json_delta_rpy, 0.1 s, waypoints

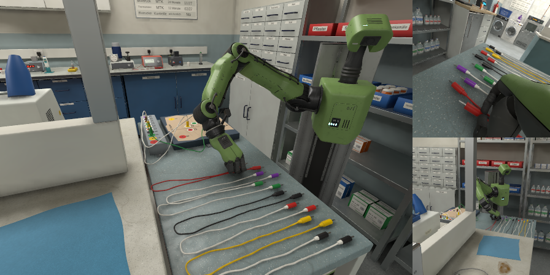R 484 -332 -4, -18 14 -97, 62 79 1, 0, tips 18 41 104, 19 57 106, 7 44 69, -10 41 61. Base. Camera 1058 -207 411, -83 -34 -45, -38 93 1

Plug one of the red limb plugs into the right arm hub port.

{"arm": {"position": {"x": 10.9, "y": -20.7, "z": 53.5}, "rotation": {"roll": 0.8, "pitch": -4.8, "yaw": 2.4}, "thumb": {"thumb_x": 0.6, "thumb_y": 10.1, "thumb_z": -4.6}, "index": {"index_x": 1.9, "index_y": -10.4, "index_z": -4.3}, "middle": {"middle_x": 0.0, "middle_y": 0.0, "middle_z": -4.1}, "ring": {"ring_x": 0.0, "ring_y": 1.0, "ring_z": -2.0}}}
